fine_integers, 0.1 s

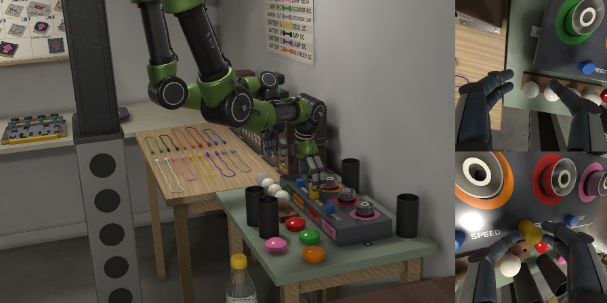R 485 0 92, 4 -38 -92, 8 -92 38, 34, tips 0 -26 145, 12 25 147, -12 25 146. L 456 228 127, 0 0 -100, 11 -99 0, 57, tips 0 37 146, 12 -36 146, -12 -36 147. Base. Camera -149 -1471 713, 24 92 -30, 96 -27 -6
48531,43,9240,27466,1157,291,3411,0,-2626,14544,1151,2539,14705,-1152,2451,14643,45590,22826,12728,31359,1713,74,5658,0,3746,14553,1151,-3602,14635,-1152,-3642,14651,0,0,0

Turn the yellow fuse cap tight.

48454,91,9241,26030,9509,1823,3424,0,-2603,14519,1152,2502,14697,-1152,2500,14640,45595,22838,12732,31368,1714,81,5716,0,3774,14556,1152,-3638,14640,-1152,-3594,14655,-11,-4,1
